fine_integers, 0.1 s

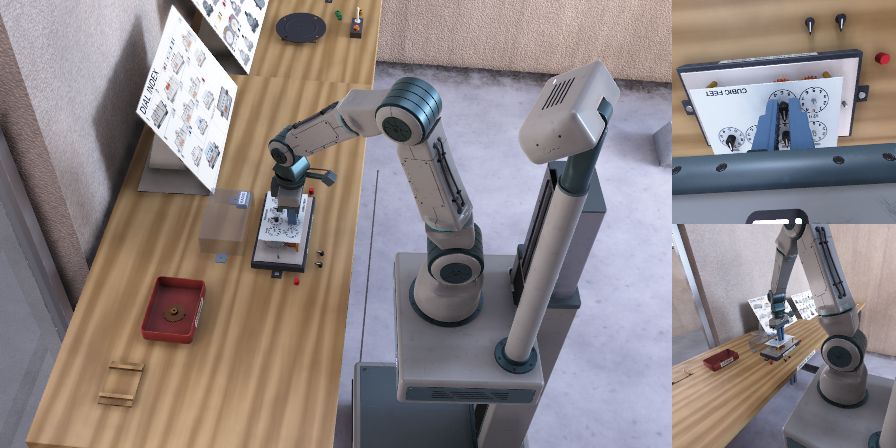R 409 -166 85, -1 0 -100, 8 100 0, 9. Base. Camera 309 1080 1489, 0 -66 -75, -100 -2 2
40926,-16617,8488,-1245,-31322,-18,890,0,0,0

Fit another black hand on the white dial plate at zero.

40867,-16637,8196,-1263,-31337,-27,0,-3,0,3
